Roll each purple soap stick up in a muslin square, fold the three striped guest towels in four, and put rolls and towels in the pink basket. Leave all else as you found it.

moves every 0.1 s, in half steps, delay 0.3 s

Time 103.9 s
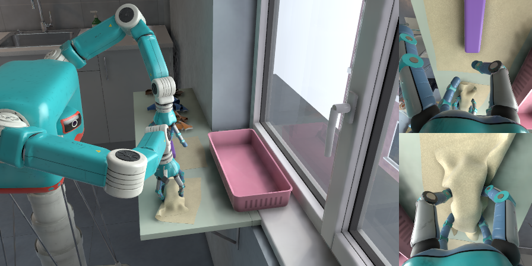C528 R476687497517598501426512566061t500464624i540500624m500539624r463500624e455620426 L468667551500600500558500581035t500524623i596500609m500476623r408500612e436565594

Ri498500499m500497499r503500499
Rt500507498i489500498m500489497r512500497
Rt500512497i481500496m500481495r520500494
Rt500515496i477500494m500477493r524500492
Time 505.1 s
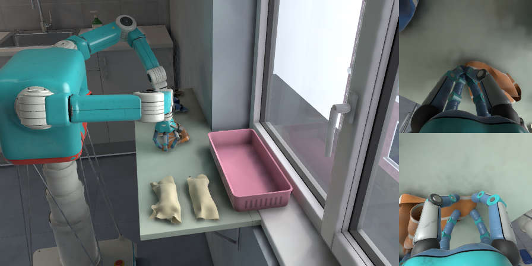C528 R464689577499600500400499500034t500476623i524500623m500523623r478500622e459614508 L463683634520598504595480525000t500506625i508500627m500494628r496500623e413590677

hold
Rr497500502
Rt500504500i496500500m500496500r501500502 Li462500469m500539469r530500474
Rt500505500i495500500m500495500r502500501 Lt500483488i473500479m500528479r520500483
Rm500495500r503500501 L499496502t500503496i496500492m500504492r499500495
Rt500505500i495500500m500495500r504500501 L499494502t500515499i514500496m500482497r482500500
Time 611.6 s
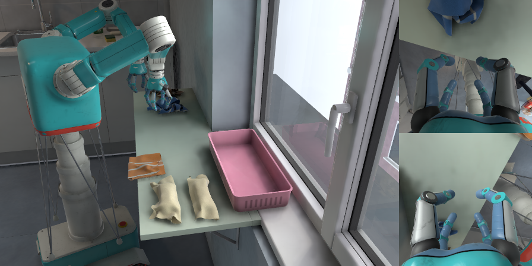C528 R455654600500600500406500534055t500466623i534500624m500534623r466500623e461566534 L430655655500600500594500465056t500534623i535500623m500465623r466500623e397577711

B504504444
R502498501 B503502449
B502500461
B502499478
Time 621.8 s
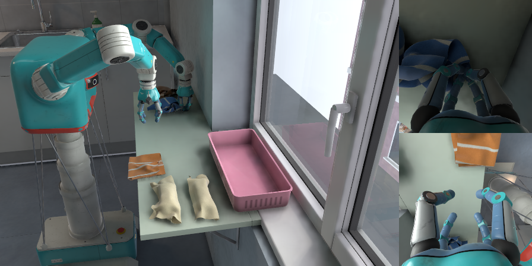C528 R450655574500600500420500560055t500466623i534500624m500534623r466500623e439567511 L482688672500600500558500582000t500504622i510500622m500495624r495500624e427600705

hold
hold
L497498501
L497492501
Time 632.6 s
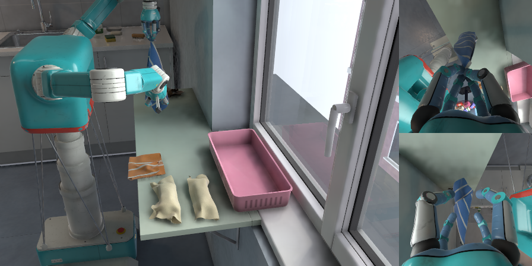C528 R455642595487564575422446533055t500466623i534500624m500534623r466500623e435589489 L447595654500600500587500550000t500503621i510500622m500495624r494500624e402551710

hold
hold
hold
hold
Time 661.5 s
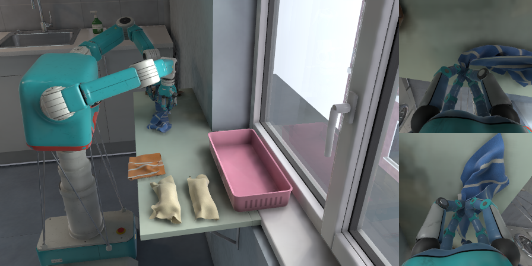C528 R460674639492600502407492535000t500491620i507500619m500504618r494500619e448605568 L442674676500600500591500458000t500503621i509500622m500495623r494500624e404600734

R499452479499506497500 L510452485500530500500
R501452480497506496500 L509452487500530500500
R502454479497506496500 L512452486500530500500
R504456479499506497500 L513454482500532500500e509480482
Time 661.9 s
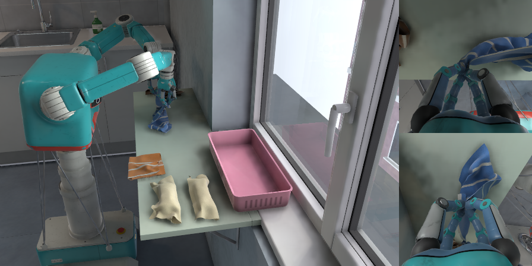C528 R461665636495600502408494539000t500491620i507500619m500504618r494500619e448600564 L444665674500600500581500441000t500503621i509500622m500495623r494500624e404597732

R504456478498506499500 L517456479500530500500
R506456474498508499500e495474479 L517458479498528499500
R509460473498508499500e494474477 L520460479498530499500
R511460474499506497500e495478475 L521460477500530500500
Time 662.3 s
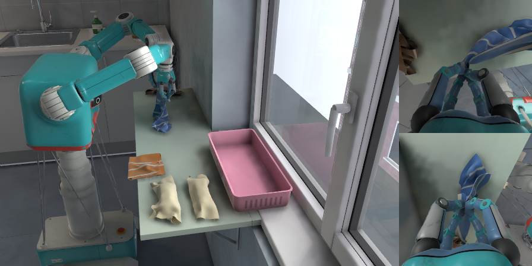C528 R462654630497600501410497543000t500491620i507500619m500504618r494500619e447593559 L448653670500600500562500422000t500503621i509500622m500495623r494500624e407593728

R509462473501506498500e496482476 L523462476500530500500
R509460473500508500500e494480477 L523460476500530500500
R512460472498508499500 L521460475500528500500
R512460472498508499500 L523460476501528498500
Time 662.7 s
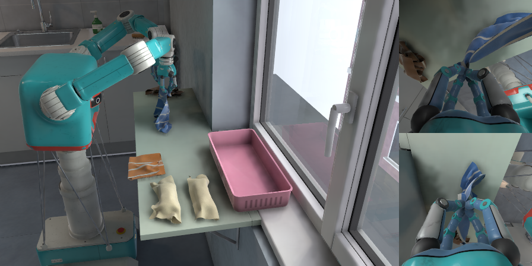C528 R464645625498600501412498548000t500491620i507500619m500504618r494500619e446587553 L453645665500600500543500410000t500503621i509500622m500495623r494500624e411591722

R509460473499508497500 L523462476501530498500
R509460473499506497500 L523462476498530499500
R511462474498506499500 L522462478498528499500
R516462477498508499500 L524462479500530500500
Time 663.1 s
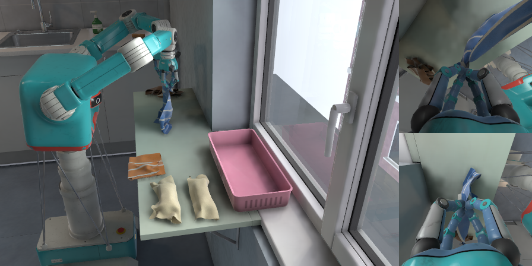C528 R467637618499600500416499554000t500491620i507500619m500504618r494500619e444584549 L458637659500600500521500402000t500503621i509500622m500495623r494500624e415589716

R520460479 L526460479501530498500
R523458480 L527460482501528498500
R524460483 L528460485500526500500
R525462486e494490504 L527462487500526500500
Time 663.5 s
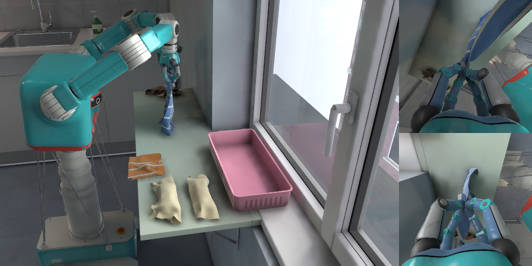C528 R470629613500600500418500558000t500491620i507500619m500504618r494500619e443581546 L464629654500600500498500400000t500503621i509500622m500495623r494500624e419588708

R521470490e494490508 L521470490500522500500
R514478494 L513478493501514498500
L506488496501508498500
R500494500
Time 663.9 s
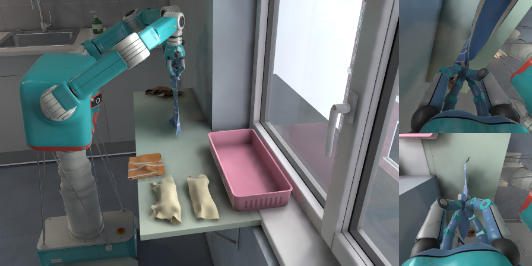C528 R476621609500600500418500558000t500491620i507500619m500504618r494500619e442579546 L470621651500600500479500402000t500503621i509500622m500495623r494500624e422586701

hold
hold
hold
R498498499
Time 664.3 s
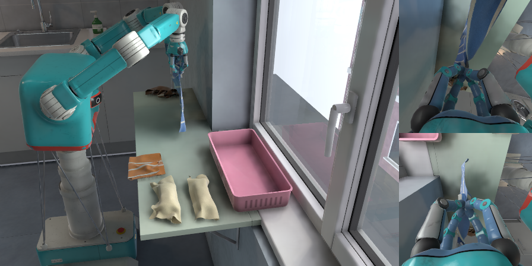C528 R478619609500600499418500558000t500491620i507500619m500504618r494500619e442579547 L471619651500600500473500404000t500503621i509500622m500495623r494500624e422586699

hold
hold
hold
hold
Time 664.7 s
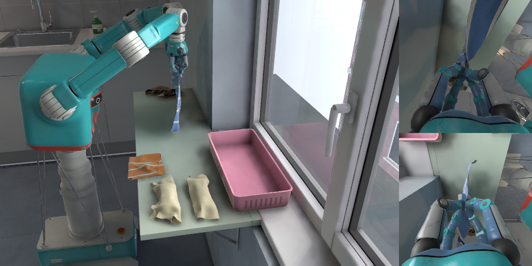C528 R478619609500600499418500558000t500491620i507500619m500504618r494500619e442579547 L471619651500600500473500404000t500503621i509500622m500495623r494500624e422586699

hold
hold
hold
hold
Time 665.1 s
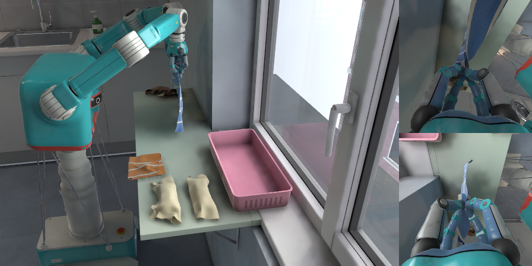C528 R478619609500600499418500558000t500491620i507500619m500504618r494500619e442579547 L471619651500600500474500404000t500503621i509500622m500495623r494500624e422586699

hold
hold
hold
hold
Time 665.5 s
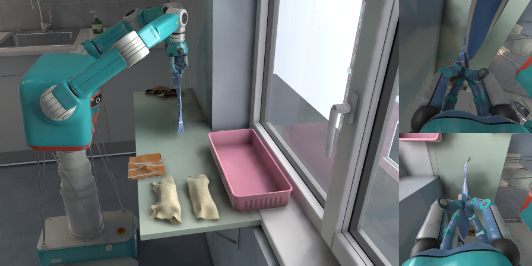C528 R478619609500600499418500558000t500491620i507500619m500504618r494500619e442579547 L471619651500600500474500404000t500503621i509500622m500495623r494500624e422586699

hold
hold
hold
hold
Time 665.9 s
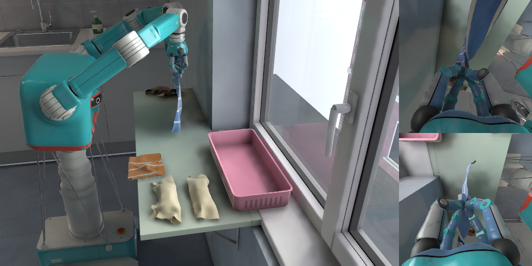C528 R478619609500600499418500558000t500491620i507500619m500504618r494500619e442579547 L471619651500600500474500404000t500503621i509500622m500495623r494500624e422586699

hold
hold
hold
hold
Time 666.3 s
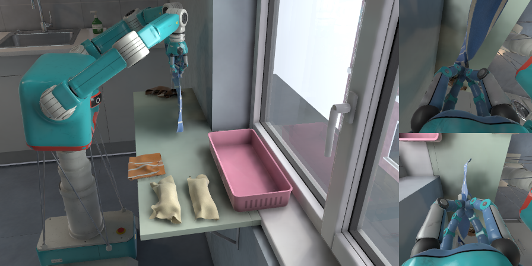C528 R478619609500600499418500558000t500491620i507500619m500504618r494500619e442579547 L471619651500600500474500404000t500503621i509500622m500495623r494500624e422586699

hold
hold
hold
hold
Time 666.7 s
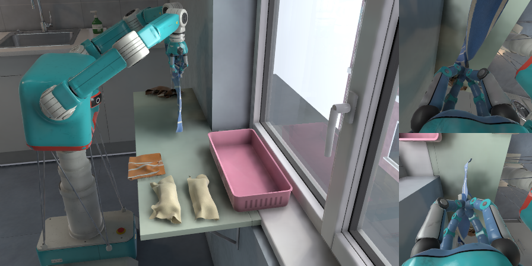C528 R478619609500600499418500558000t500491620i507500619m500504618r494500619e442579547 L471619651500600500474500404000t500503621i509500622m500495623r494500624e422586699

hold
hold
hold
hold
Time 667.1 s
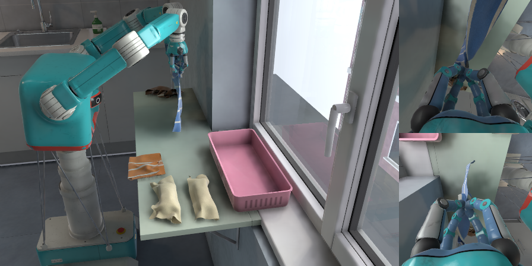C528 R478619609500600499418500558000t500491620i507500619m500504618r494500619e442579547 L471619651500600500474500404000t500503621i509500622m500495623r494500624e422586699

hold
hold
hold
R509496500 L509496504
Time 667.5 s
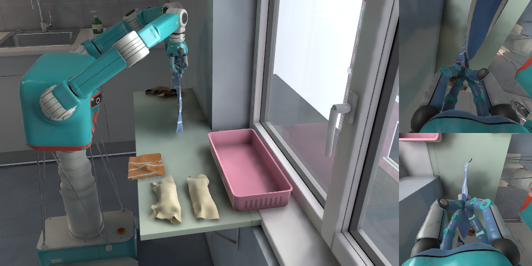C528 R478619609500600499418500558000t500491620i507500619m500504618r494500619e442579547 L471619651500600500474500404000t500503621i509500622m500495623r494500624e422586699

R521498499 L520496510
R526500497 L523500512
R522502496 L520504510
R501510494 L498510504
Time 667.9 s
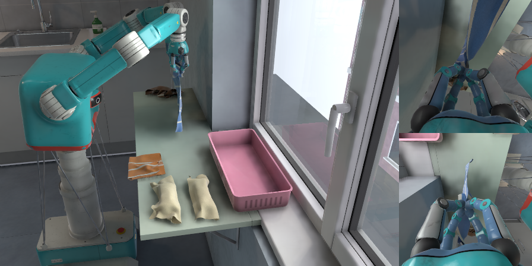C528 R480619609500600499418500558000t500491620i507500619m500504618r494500619e443580548 L474619652500600500474500404000t500503621i509500622m500495623r494500624e423586698

R479518494 L478516500
R465520494 L464520496
R460522491 L458522495
R460522491e496492467 L458524495
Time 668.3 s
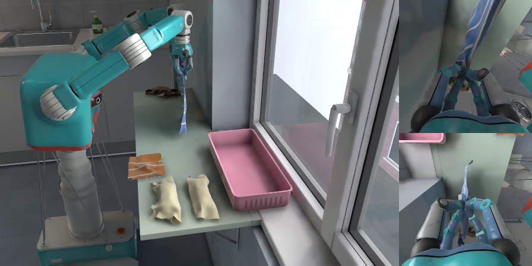C528 R481622608500600499418500558000t500491620i507500619m500504618r494500619e444582547 L474622653500600501473501404000t500503621i509500622m500495623r494500624e423588700

R459522493 L459524493
R459524493 L459522493e488502523
R462526492 L461524494e490502520
R463528493 L462528495499500502500e493506519
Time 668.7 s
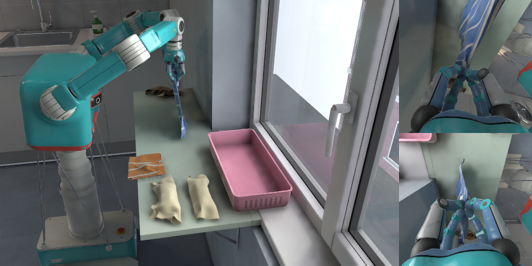C528 R472628606500600499418501558000t500491620i507500619m500504618r494500619e443580540 L466628651501600501473501404000t500503621i509500622m500495623r494500624e421589706

R467530495 L464532496e493508519
R468532493 L466532496
R468532493 L467532495
R468532493 L467532495
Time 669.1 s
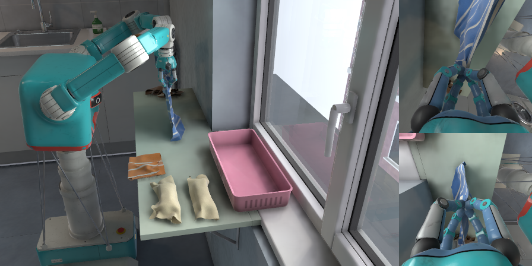C528 R464635605500600499418501558000t500491620i507500619m500504618r494500619e443581536 L458635650500600500473500404000t500503621i509500622m500495623r494500624e419590710

R467534495 L467534495
R468534493e500500491 L467532495
R468532493 L469532496
R467532495 L467532495
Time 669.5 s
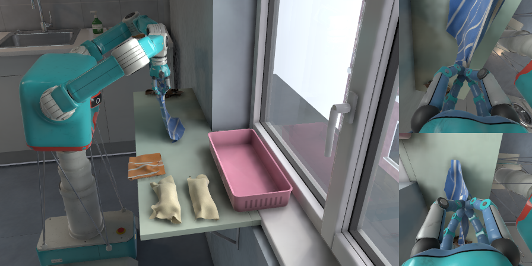C528 R457643604500600499418500558000t500491620i507500619m500504618r494500619e444583533 L451643649500600500473500404000t500503621i509500622m500495623r494500624e418592713

R467534495 L466534496
R470532494 L466532496
R468532493 L467532495
R468534493m500482486 L467532495
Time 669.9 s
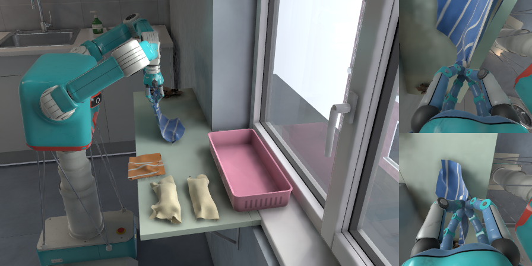C528 R451651602500600500418500558000t500491620i507500619m500504618r494500619e445583532 L444650648500600500473500404000t500503621i509500622m500495623r494500624e418594715

R468532493 L467532495
R465528494e500500504 L464528496
R461524494 L462524495
R467514495 L466516496
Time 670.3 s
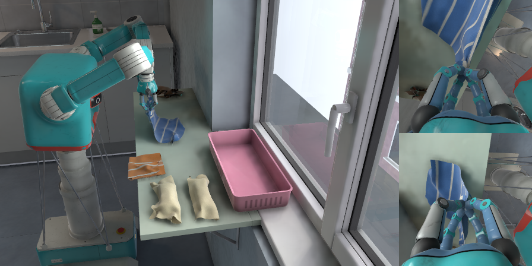C528 R444659601500600500418500558000t500491620i507500619m500504618r494500619e446585531 L437658646500600500473500404000t500503621i509500622m500495623r494500624e419597716

R479508494 L477508497
R488502496 L487502498
Rt500515491
hold
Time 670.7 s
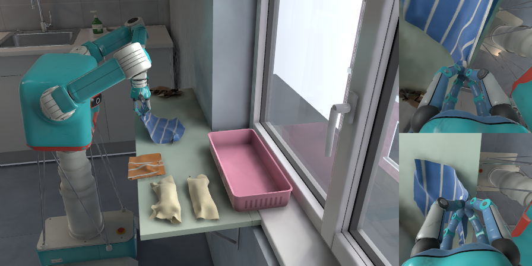C528 R437663600500600500418500558000t500491620i507500619m500504618r494500619e445585532 L430663645500600500473500404000t500503621i509500622m500495623r494500624e419598716

hold
Rt500515490r522500484
Ri478500484m500481486
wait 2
R496492498r522500483 L497488501e496490498
R494486499 L496478500e494484499
R492480498 L492470498e492482498
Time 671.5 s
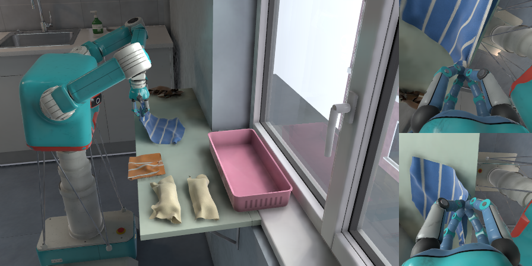C528 R437663600500600500418500558000t500491620i507500619m500504618r494500619e446585532 L430663645500600500473500404000t500503621i509500622m500495623r494500624e419598716

R492476498 L490464497
R492472498 L492460498
R491472500 L492460498
R491474500 L492460498
